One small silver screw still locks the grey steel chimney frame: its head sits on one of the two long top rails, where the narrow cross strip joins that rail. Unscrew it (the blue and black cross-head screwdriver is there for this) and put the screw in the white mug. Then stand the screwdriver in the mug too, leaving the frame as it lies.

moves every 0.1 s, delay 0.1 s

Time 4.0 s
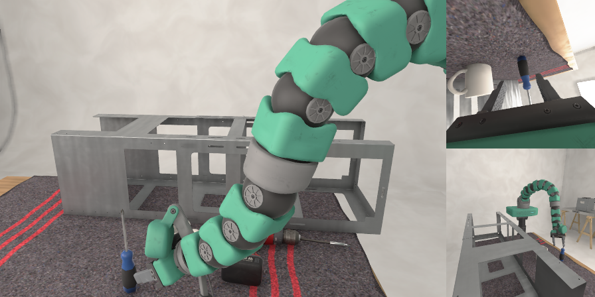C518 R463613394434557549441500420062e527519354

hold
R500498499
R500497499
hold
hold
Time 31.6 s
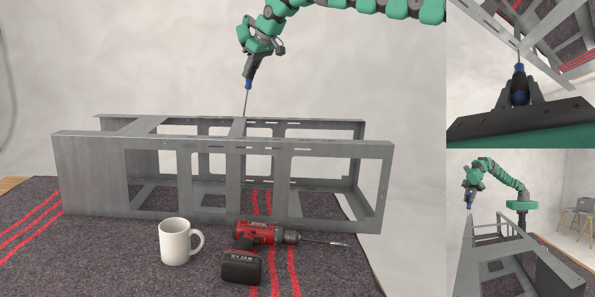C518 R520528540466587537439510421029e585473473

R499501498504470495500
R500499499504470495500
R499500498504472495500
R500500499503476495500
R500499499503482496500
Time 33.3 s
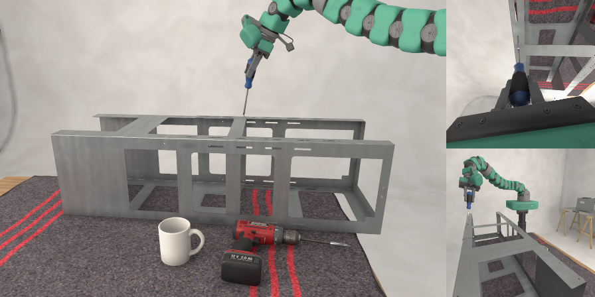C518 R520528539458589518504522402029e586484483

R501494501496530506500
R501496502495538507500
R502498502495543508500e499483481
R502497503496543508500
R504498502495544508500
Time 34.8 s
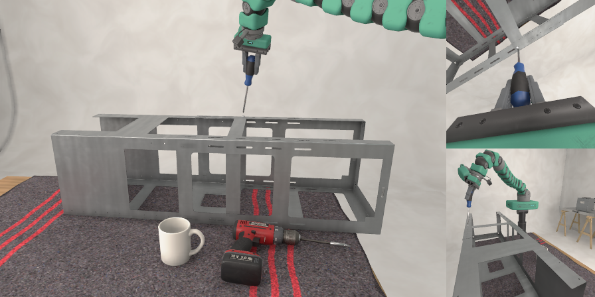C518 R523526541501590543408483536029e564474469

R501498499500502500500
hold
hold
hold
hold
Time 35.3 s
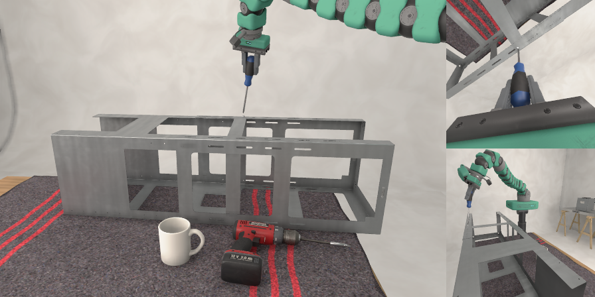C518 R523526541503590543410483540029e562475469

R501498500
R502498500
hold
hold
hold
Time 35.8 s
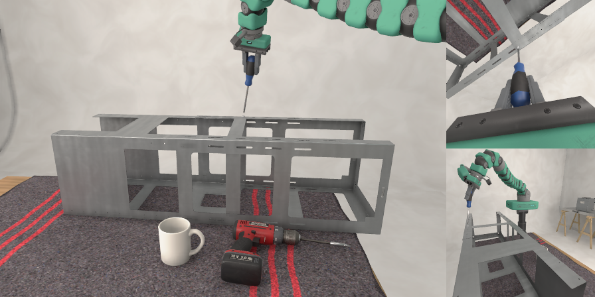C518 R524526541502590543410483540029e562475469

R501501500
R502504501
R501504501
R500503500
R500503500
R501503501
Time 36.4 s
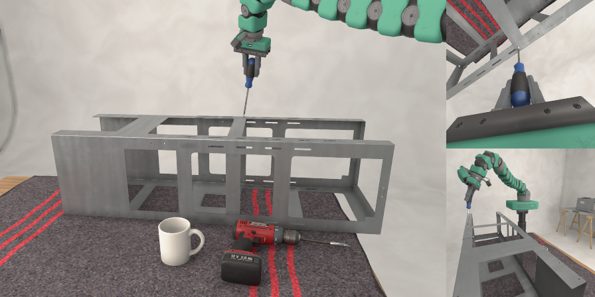C518 R524528541503590543410484540029e563476469

hold
R501500500
hold
hold
R500500500501494499500
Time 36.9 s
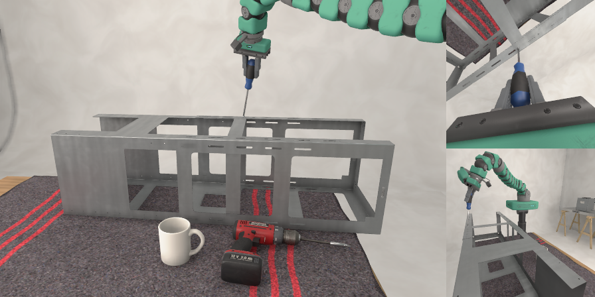C518 R524529541502590543410483540029e563476469

R499500501501487497500
R499500501502478496500e516490500
R498500501503472494500
R499500499503470494500
R499500500503470494500
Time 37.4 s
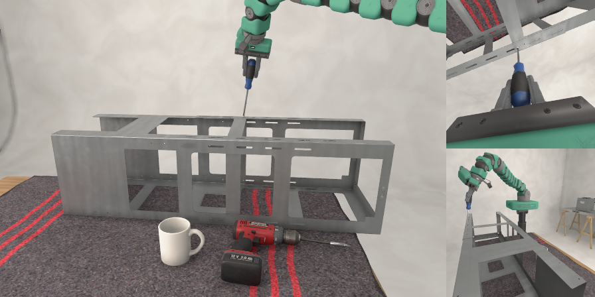C518 R523529542494588546402487513029e569471469

R499500500503470494500e519500504
R499500500503470494500
R498500499504470493500
R498500499504469493500e518516510
R498500500504469494500
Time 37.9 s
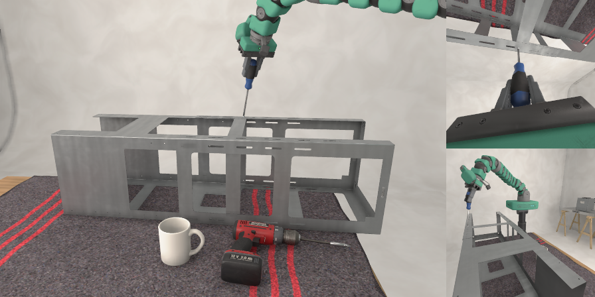C518 R522528541478587545408498460029e579470470

R499500500504470494500
R498500499504470494500
R498500499504470494500
R499500499505469494500
R499500498505470494500
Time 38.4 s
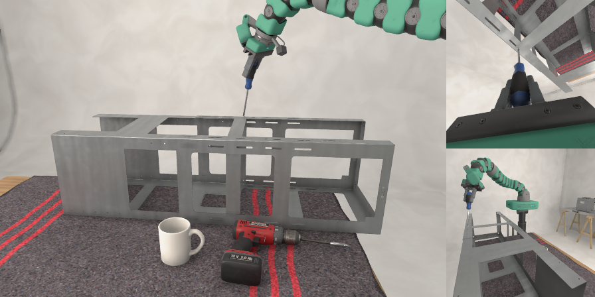C518 R521529541465587535444510418029e587480477

R500500499504470494500
R499500499504471495500
R499500499504476496500
R499500499503482497500
R500500500502487498500
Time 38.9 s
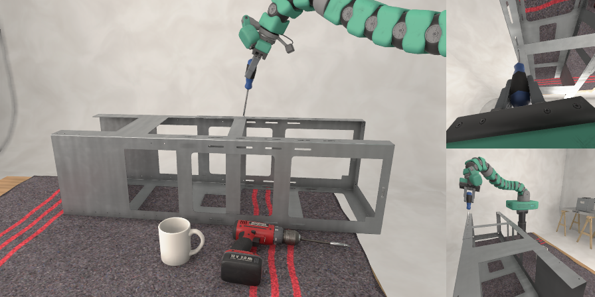C518 R520529539459589521492519402029e587485482

R500500500502492498500
hold
hold
hold
R501496500501499500500
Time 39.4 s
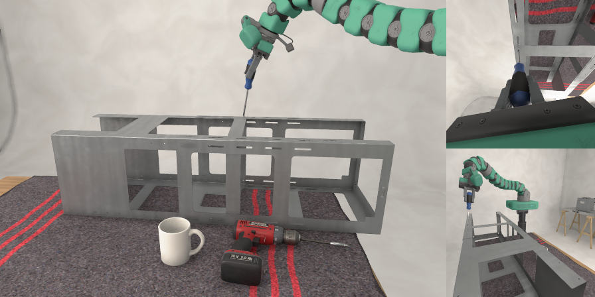C518 R520529539459589517504521402029e586484484

R501492499501501500500
R501490499499509501500
R501491500497519503500
R502494502496530505500
R502496502496538507500
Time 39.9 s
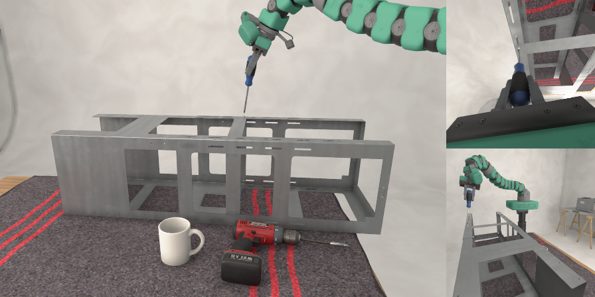C518 R521526539461589523485519403029e586483482

R502497502495542508500e499491483
R502499502495543508500
R502497503496543508500
R504498502495544508500
R504497502495544509500
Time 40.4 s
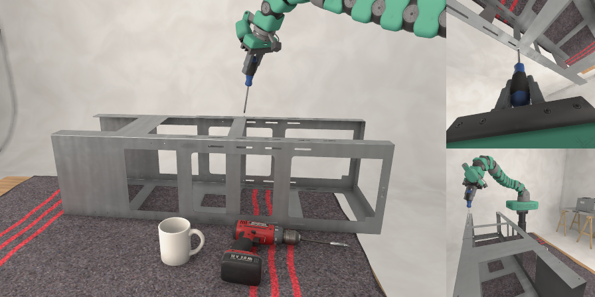C518 R521526540474587541419503442029e584477474

R504498500495544508500e474485489
R504498500495544507500e469493493
R504499500495543507500e468504499
R503499499496536506500e471511501
R503500498496527504500
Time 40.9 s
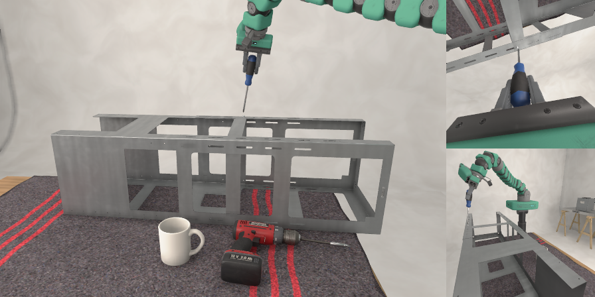C518 R523525541495589545403486517029e571472469

R502499499498518502500
R502499499499510501500
R502498499499504500500
hold
hold
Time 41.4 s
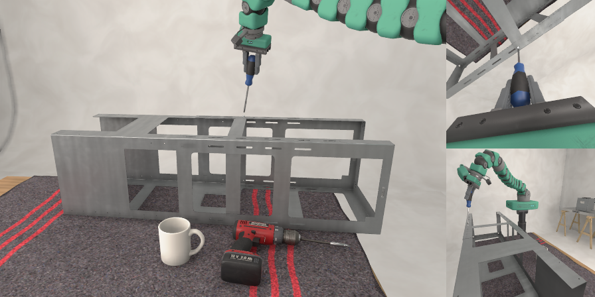C518 R524526541502591542410483540029e563476469

hold
hold
R500502499
R500504499
R499504500
R499503501
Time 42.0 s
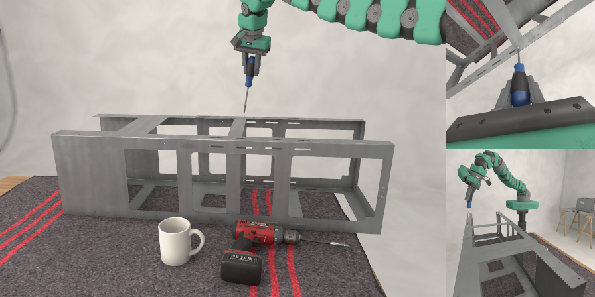C518 R524527541502591542410484540029e563477469

R500503501
R501502500
R501501500
hold
R500500500
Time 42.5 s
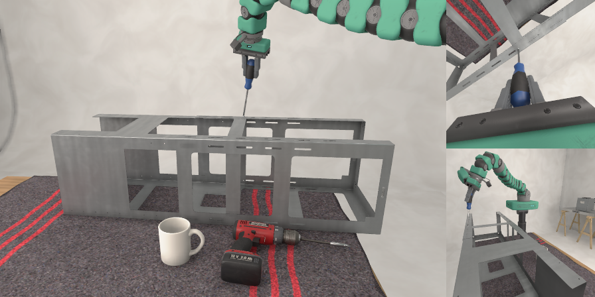C518 R523529541502591542410483540029e562478470

hold
R500500500500499500500
R500500500501494499500
R499501501502487498500
R499501501502479497500e519492501
R498501501502473495500
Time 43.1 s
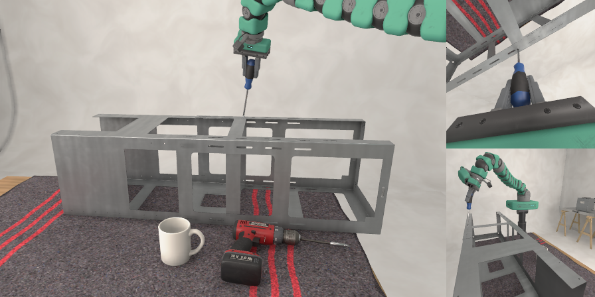C518 R523529541499589545405485528029e565476469

R498501501503470494500
R498501501503469494500e521497502
R499501500503469494500
R499501500503470494500
R498501500504470494500e518511508
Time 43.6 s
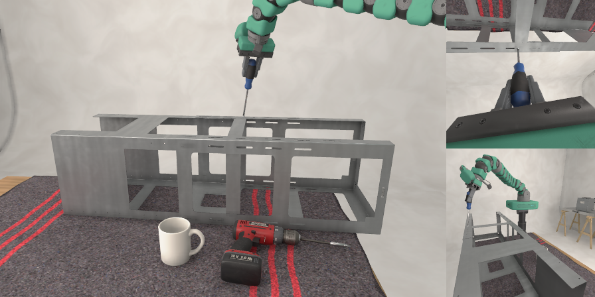C518 R522529541483587546403494475029e576473470

R498501501503469494500
R498500501503469494500
R498500500504470494500
R498500499505470494500
R499500499505470495500
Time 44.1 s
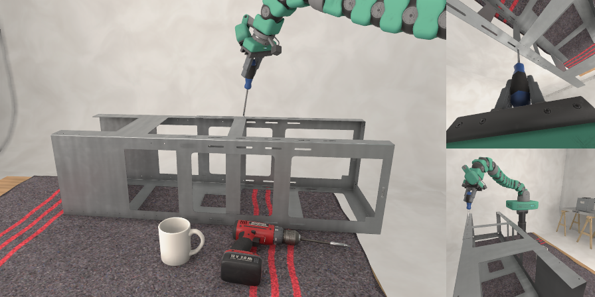C518 R520529541469587538430507429029e584479474

R500500500504469495500
R499500500504469494500
R499500499505470494500
R499500499505471495500
R500501499504476496500
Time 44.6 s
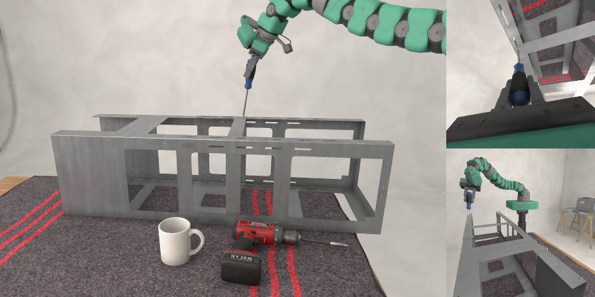C518 R520529539461589524480517404029e586484481

R500500499504482497500
R499500500503488498500
R500500501502493498500
R499500501501496499500
hold
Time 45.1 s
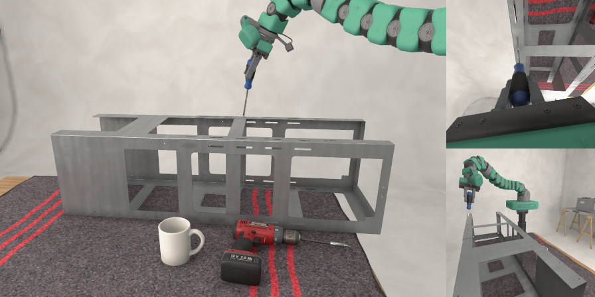C518 R520529539460590518504521402029e585484483

hold
hold
R500497500
R501493500501501500500
R502491499500509502500
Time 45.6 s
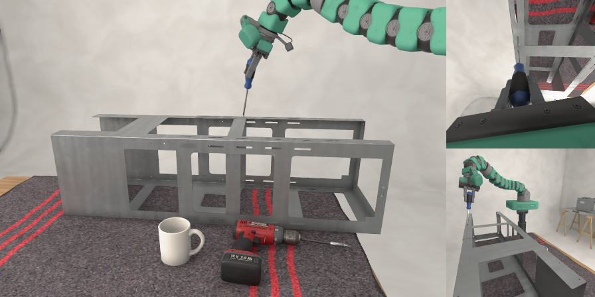C518 R520528539460590518505521402029e585483483

R502491500497519503500
R502494501495530506500
R500496502495538507500
R502497503495542508500
R503498502495543508500
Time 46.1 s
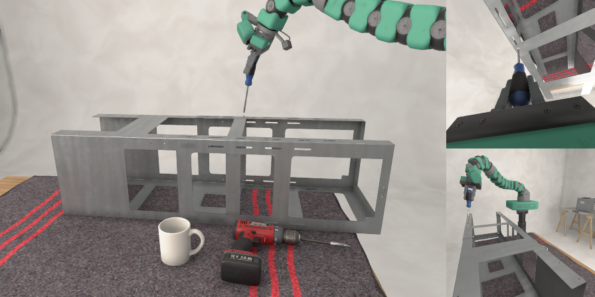C518 R521526540464588531456513411029e586482479

R503497503496544508500
R503497502495544508500e483487488
R503500501495544508500
R503499501495544508500
R504497500495544508500e472493493
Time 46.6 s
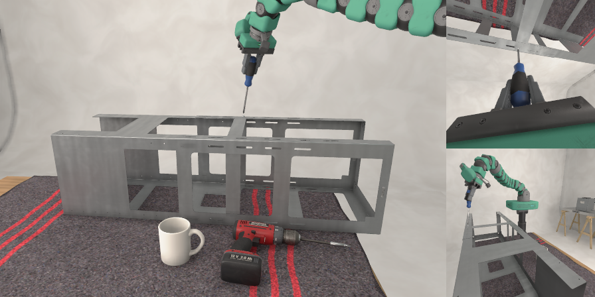C518 R522526541482588545404495471029e579476472

R504498500495542507500e470502495
R504499499496535505500
R503499498497527504500
R502498499498518503500
R501499499498510501500
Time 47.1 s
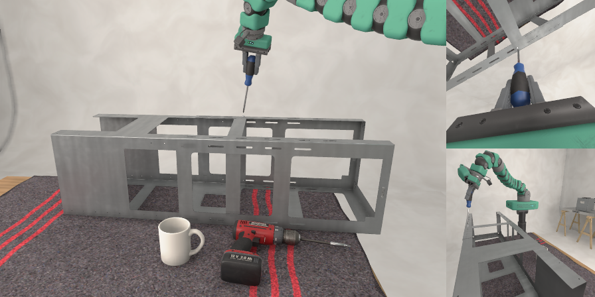C518 R523526541499590544408482534029e566477470

R501500499499504500500
hold
R501498499500500500500
hold
R500499500
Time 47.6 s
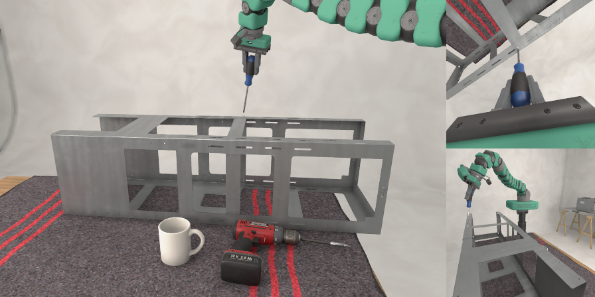C518 R523526540501591542410483540029e563477469

hold
hold
R500501500e501498500
R501504501e502493500
R501505500e501491500
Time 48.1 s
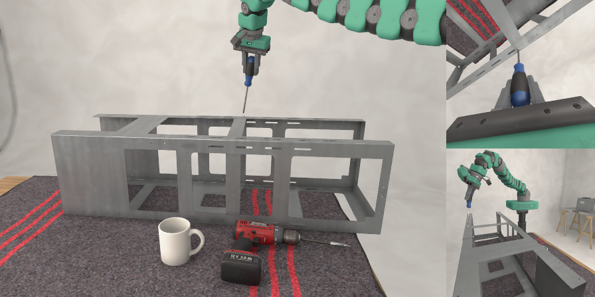C518 R523527541501591542410483540029e563477469

R501503500e501492499
R500501501e499495499
R500501501e499499500
R500501500e500500500
hold
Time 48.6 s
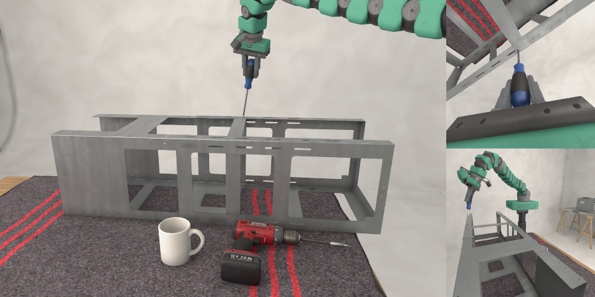C518 R523529541501591542410483540029e563474469

hold
hold
hold
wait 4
R500501501501494499500
R499501501501487498500
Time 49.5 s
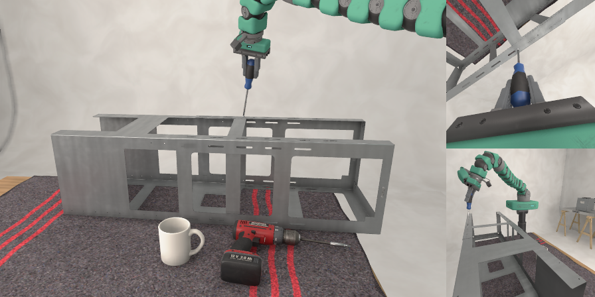C518 R523529541501591543410482540029e563474469

R499501501502479496500
R499501500503473494500
R498500500503470494500
R499501501503469494500e517494502
R498500500503469493500
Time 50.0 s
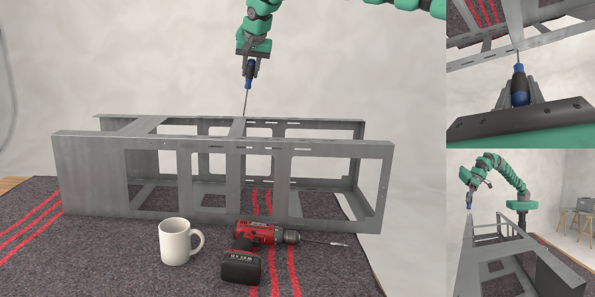C518 R522529541490588546401488502029e569465467

R498500500504470493500
R499500499504470494500e518504505
R500501500504470494500
R499500500504470494500
R498500500504470494500
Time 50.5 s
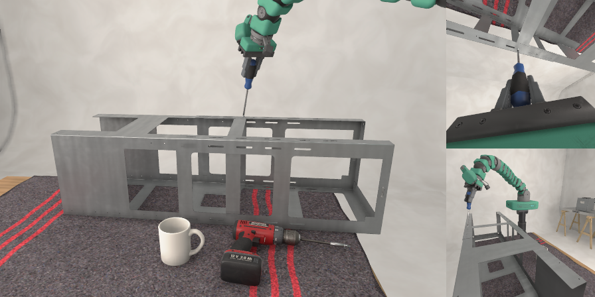C518 R521529541475587542414499450029e579466469

R498500500504469494500e519526515
R499500499504469494500
R499500499504470495500
R499501499504471495500
R499500499505470495500
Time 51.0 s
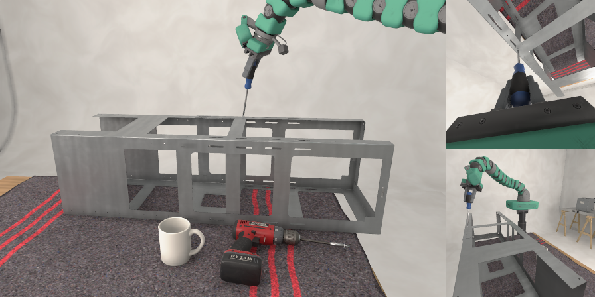C518 R520529540464588531453512413029e586477477

R499500498504470495500
R499500498504475495500
R500500499503481496500
R500500500502488498500
R500500500501493499500
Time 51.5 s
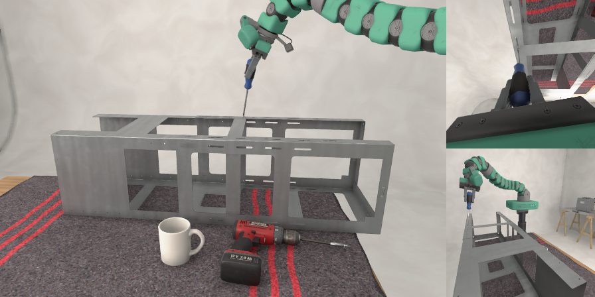C518 R520529539460590519499520402029e585484483

hold
hold
hold
hold
R500496500
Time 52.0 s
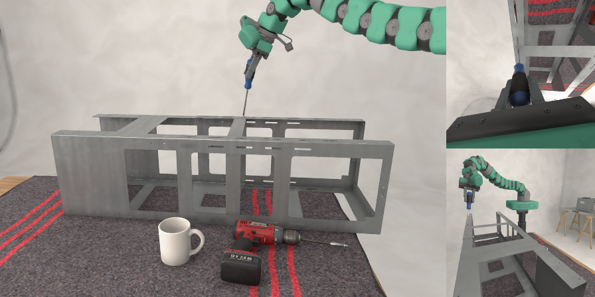C518 R520529539460590517505520402029e584483484

R501492499501501500500
R502491499500509501500
R502492499497518503500
R502494502496530506500
R501496503495539508500e505489485
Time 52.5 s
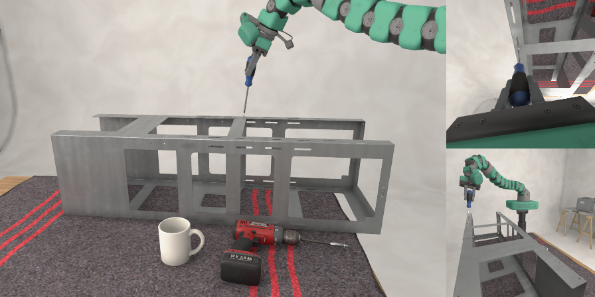C518 R520526539461590521491519402029e585482482

R501497502495542508500e499483482
R502496503495543508500
R504498503495544508500
R504497502496544508500
R503497501496543508500
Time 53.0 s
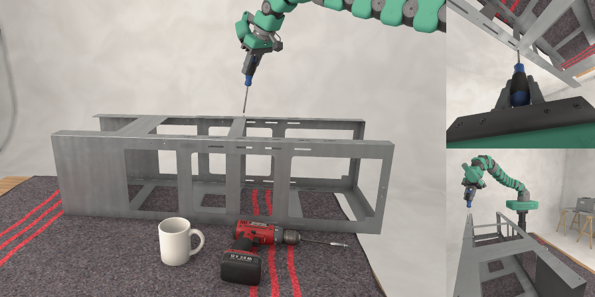C518 R521526540471588539424503436029e583473473

R503496501495543508500e472484489
R504498500495544507500e471499494
R503498500495542507500e473509499
R502498499496536506500
R503499499497528504500
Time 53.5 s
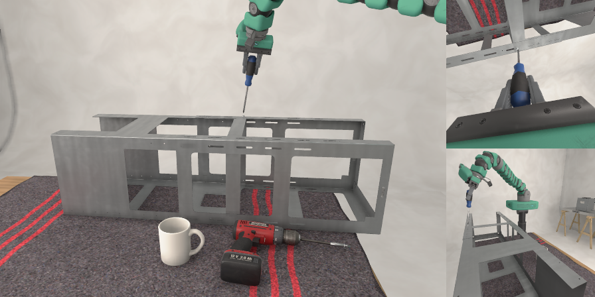C518 R522526541492589544401486510029e570468468

R502497500498518502500
R502499500499510501500
R501499500
hold
R500498499500500500500
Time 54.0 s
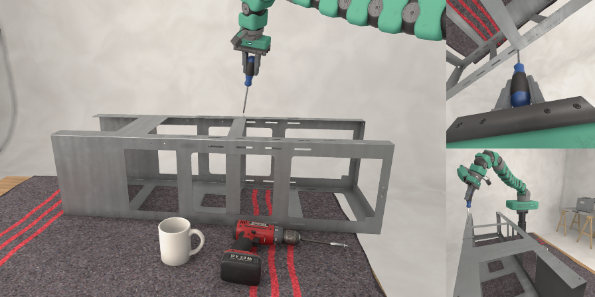C518 R523526541501591542410482540029e563474469

hold
hold
hold
R502501501
R502504501
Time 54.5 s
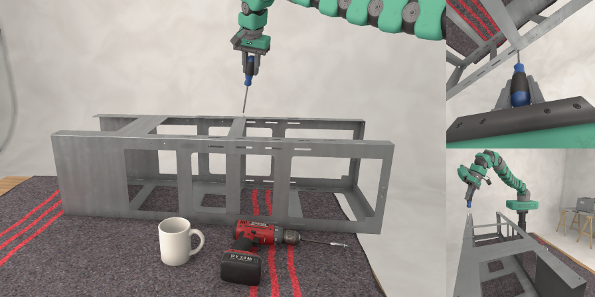C518 R523526541501591542410482540029e563474469

R501504501
R500503500e500506502
R500502501
R501503501
hold
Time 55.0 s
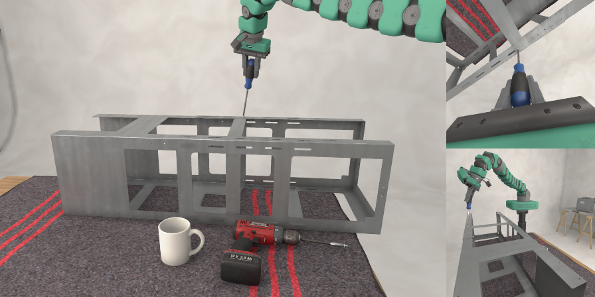C518 R523529541501591542410482540029e563476470

hold
hold
hold
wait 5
R500501501500494499500
R499501501501487497500
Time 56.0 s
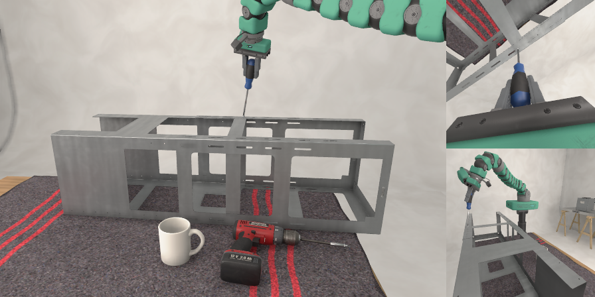C518 R523529541501591542410482540029e564476470

R499500501503479496500
R499500501503473495500
R499501500503470494500e519492499
R499500500503469493500
R499500500503469493500
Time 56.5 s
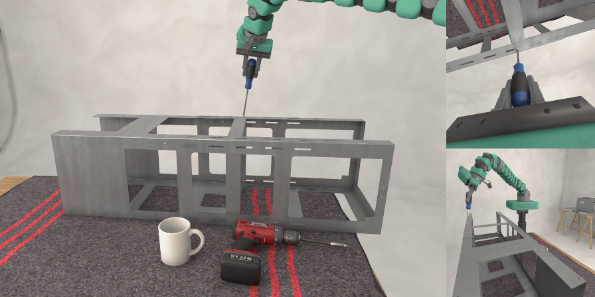C518 R522529542490588545401487502029e571469469

R499500500504469493500
R499500499504470494500e519509507
R499500499504470494500
R499500500504470494500
R499500499504470494500
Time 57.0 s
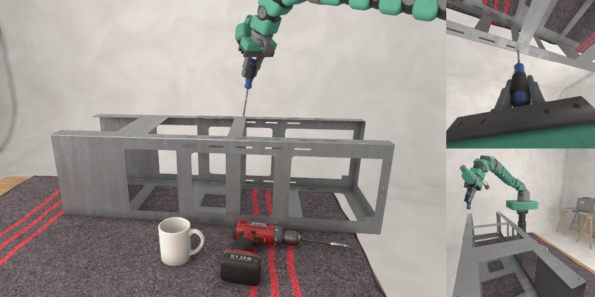C518 R521529541475587542414500450029e581471472

R498500499504469494500
R499500499504469494500
R499500499504470494500
R499501498504470494500
R499500498504470494500
